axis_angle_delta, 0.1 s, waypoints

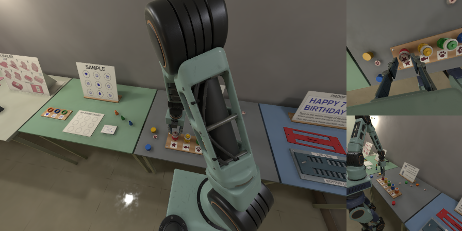R 347 206 101, 0 0 -100, 1 -100 0, 44. Base. Camera -9 149 772, 57 11 -81, 19 -98 0

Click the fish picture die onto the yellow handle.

position: -0.1 0.0 0.9; rotation: -0.99 -0.16 -0.04 0.1
base: 0.0 0.0 0.0
